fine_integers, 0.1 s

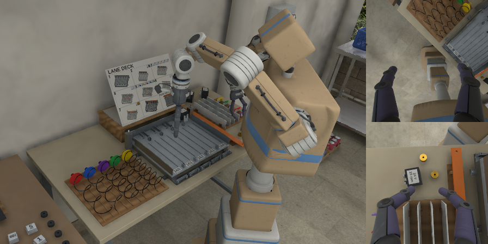R 39 -526 99, -28 33 -90, 77 64 0, 50, tips 0 -34 146, 0 33 146. L 394 112 430, 0 0 -100, 0 -100 0, 126, tips 0 75 146, 0 -74 147. Base. Camera 400 1135 1105, -2 -84 -55, -100 -3 9
3908,-52552,9878,-11498,-24636,-2619,5008,0,-3381,14624,0,3287,14627,39411,11164,42999,-31398,9,26,12610,0,7456,14602,0,-7403,14656,0,0,0

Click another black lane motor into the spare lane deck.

-199,-52592,8950,-9028,-24959,-2260,5016,0,-3345,14579,0,3261,14631,39413,11162,43002,-31392,9,29,12610,0,7456,14602,0,-7403,14656,3,3,1
